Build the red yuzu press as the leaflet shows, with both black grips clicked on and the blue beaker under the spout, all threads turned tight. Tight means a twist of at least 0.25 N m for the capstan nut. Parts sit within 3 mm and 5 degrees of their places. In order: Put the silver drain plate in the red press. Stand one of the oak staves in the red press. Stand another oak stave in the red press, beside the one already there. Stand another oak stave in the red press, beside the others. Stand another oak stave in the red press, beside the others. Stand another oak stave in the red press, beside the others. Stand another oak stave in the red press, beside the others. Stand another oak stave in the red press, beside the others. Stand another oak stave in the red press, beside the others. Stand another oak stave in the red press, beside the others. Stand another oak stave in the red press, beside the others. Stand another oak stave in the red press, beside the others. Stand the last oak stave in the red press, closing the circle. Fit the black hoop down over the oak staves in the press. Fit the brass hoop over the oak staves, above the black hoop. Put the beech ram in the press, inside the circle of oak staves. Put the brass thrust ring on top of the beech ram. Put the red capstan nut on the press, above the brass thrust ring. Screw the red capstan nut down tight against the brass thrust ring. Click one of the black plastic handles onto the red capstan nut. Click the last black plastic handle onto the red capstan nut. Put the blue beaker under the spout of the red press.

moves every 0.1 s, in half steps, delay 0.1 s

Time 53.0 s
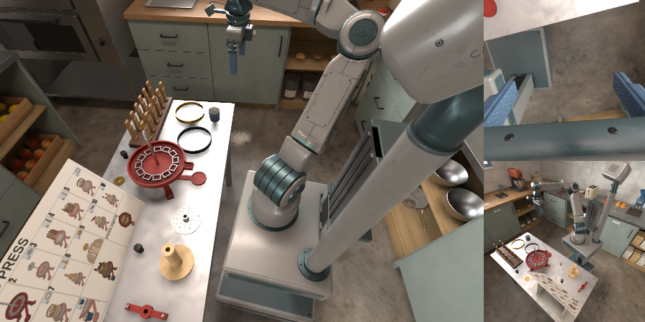C553 R497613444500600500523500597110e568568393

hold
B500500498
B500500492
B500500482
B500500472
B500500464
R502500501 B499500457
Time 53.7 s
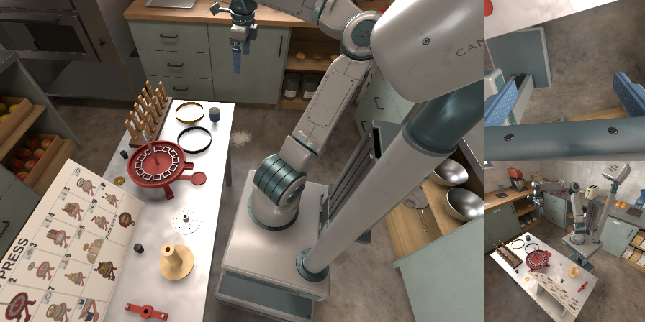C553 R502613446500600500527500596110e570568391

B499500450
R503500500 B499500443
B500500437
B500500432
B499500427
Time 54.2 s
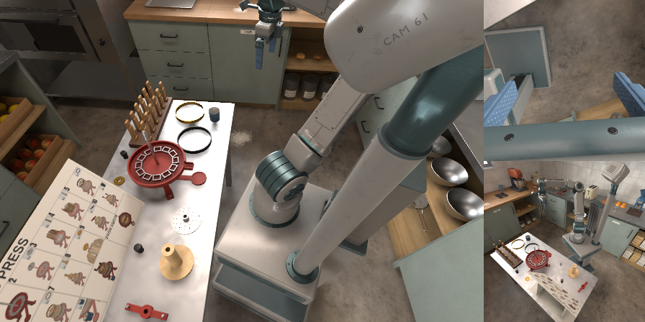C553 R524613451500600500545500589110e580568385

B499500422
B499500419
R500500500 B499500417
B499500415
B499500414
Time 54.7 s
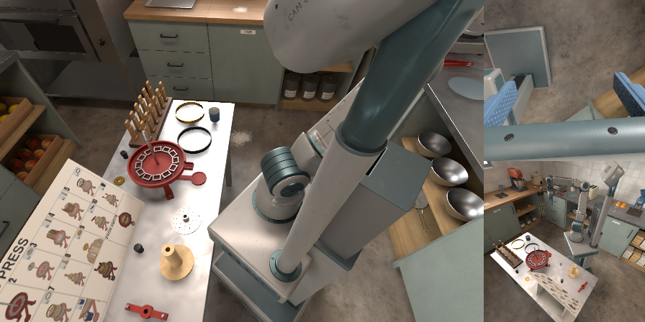C553 R556613452500600500568500573110e592568372

B499500415
B499500417
B499500420
B499500423
B500500427
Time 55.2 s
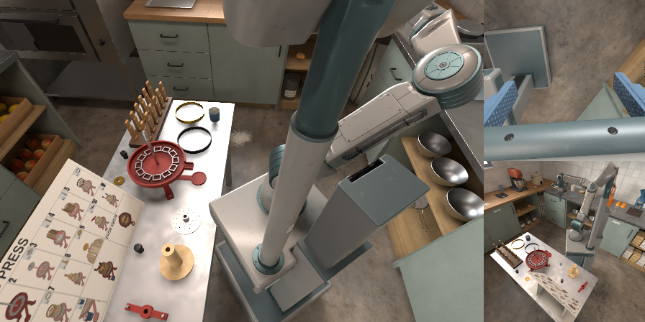C553 R590613441500600500587500549110e600568354

B500500432
B499500438
B499500445
B499500451
R499500502 B500500459
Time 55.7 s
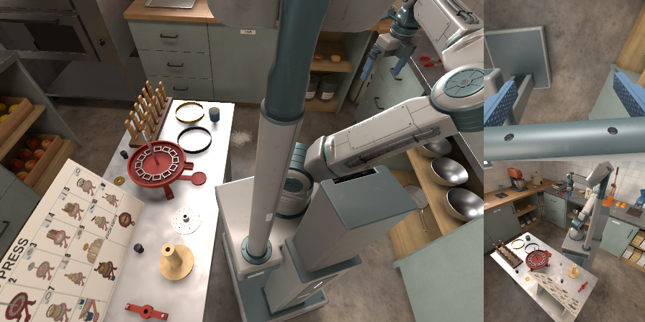C553 R614613426500600500597500526110e602568340

B500500467
B500500476
R499500502 B500500484
hold
R499500502 B505500500
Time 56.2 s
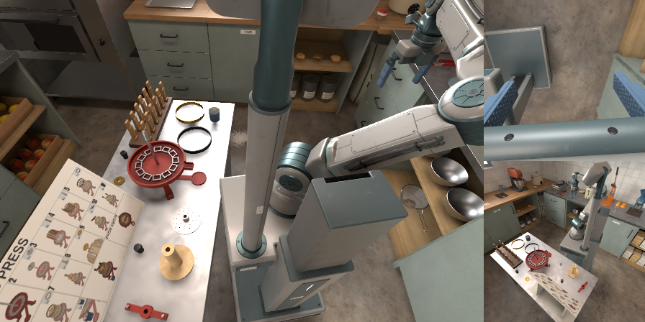C553 R623613417500600500599500515110e602568333

B516500506
B529500510
B542501515
B552501518
B559501519
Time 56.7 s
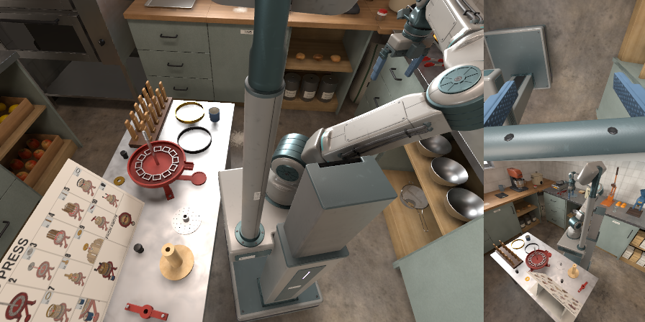C553 R620613430500600501599500517110e600568345

B563501518
B564501520
R499500502 B561501519
B555501517
B546501514
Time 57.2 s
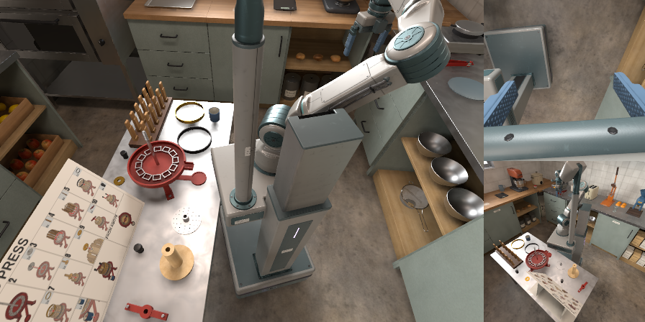C553 R607613468500600500597500524110e593568381

B535501511
R501498496 B523500506
hold
hold
hold
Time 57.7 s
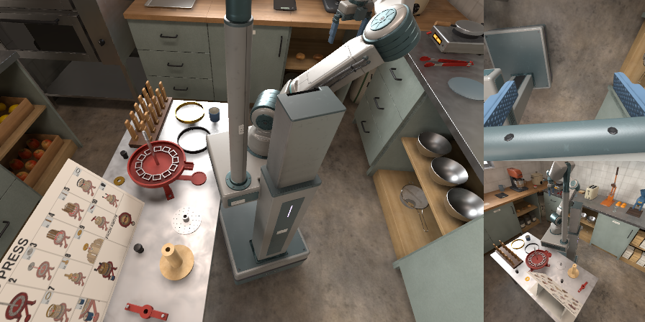C553 R599613487500600500596500528110e589567400

hold
hold
R500500500
hold
hold
